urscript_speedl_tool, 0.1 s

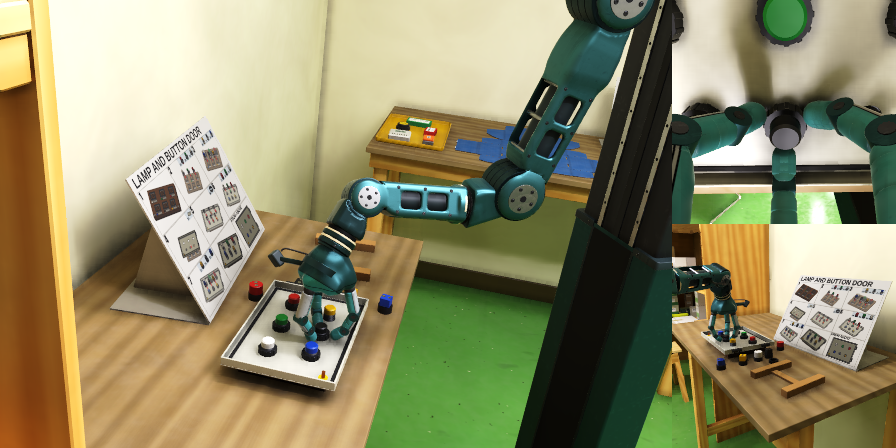R 35 650 979, 0 100 1, 70 0 72, 31, tips 0 -23 153, 22 12 152, -21 12 152. Base. Camera 696, 4 42 91, 100 -9 0

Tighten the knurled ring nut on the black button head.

speedl(in_tool([0.000, 0.000, 0.000, -0.01, -0.03, -2.08]), a=5)
rq_move(188)
set_thumb([0.000, -0.011, -0.002])
set_index([0.010, 0.008, 0.002])
set_middle([0.000, 0.000, 0.000])
set_base([0.000, 0.000, 0.00])
